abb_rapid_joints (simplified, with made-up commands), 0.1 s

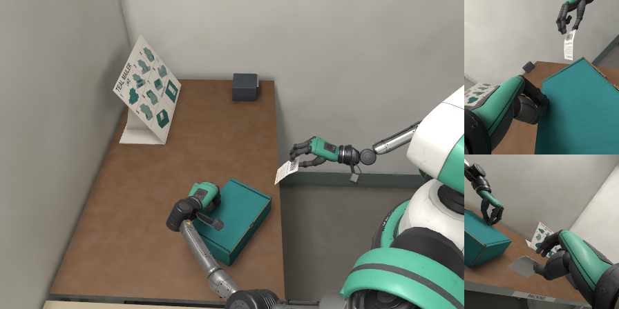R joints -6 85 -35 124 105 33 -39, 445 -248 142, 67 26 -70, 66 23 72, 21, tips 15 29 125, 24 64 125, 6 65 125, -10 40 66, -21 39 60. L joints 51 19 -45 56 -81 59 107, 585 17 89, 9 -38 -92, -21 90 -39, 0, tips 15 -42 120, 25 -50 126, 4 -48 125, -10 -42 60, -22 -41 54. Torso joints 315. Base. Camera 95 554 1028, 43 -56 -71, -80 -60 -2
T_ROB_R: MoveAbsJ [-5.8,84.6,-35.3,124.0,105.1,33.5,-38.9], v10, fine, tool0;
T_ROB_R: g_MoveTo 20.7;
T_ROB_R: Set_thumb [14.8,29.0,124.6];
T_ROB_R: Set_index [24.0,64.4,125.3];
T_ROB_R: Set_middle [6.5,64.9,125.4];
T_ROB_R: Set_ring [-9.8,40.4,66.2];
T_ROB_R: Set_little [-21.1,39.2,59.7];
T_ROB_L: MoveAbsJ [51.5,18.5,-45.2,55.8,-81.2,58.6,107.0], v10, fine, tool0;
T_ROB_L: g_MoveTo 0.0;
T_ROB_L: Set_thumb [14.5,-41.6,120.3];
T_ROB_L: Set_index [24.6,-49.7,125.6];
T_ROB_L: Set_middle [4.2,-48.0,124.5];
T_ROB_L: Set_ring [-9.9,-41.8,60.3];
T_ROB_L: Set_little [-21.5,-40.6,54.3];
Set_torso [315.4];
Set_base [0.0,0.0,0.0];

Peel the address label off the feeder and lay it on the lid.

T_ROB_R: MoveAbsJ [-5.6,84.2,-35.3,123.9,105.6,33.4,-39.6], v20, fine, tool0;
T_ROB_R: Set_thumb [14.8,29.3,124.7];
T_ROB_R: Set_middle [6.5,65.1,125.0];
T_ROB_R: Set_ring [-9.9,40.4,66.3];
T_ROB_R: Set_little [-20.9,39.2,59.8];
T_ROB_L: MoveAbsJ [51.6,18.2,-45.2,55.1,-81.2,58.7,106.6], v30, fine, tool0;
T_ROB_L: Set_thumb [16.0,-61.6,111.3];
T_ROB_L: Set_index [20.6,-38.3,119.6];
T_ROB_L: Set_middle [3.7,-40.0,119.0];
T_ROB_L: Set_ring [-9.9,-41.8,60.0];
T_ROB_L: Set_little [-21.4,-40.8,54.0];
Set_base [0.0,-0.1,0.0];
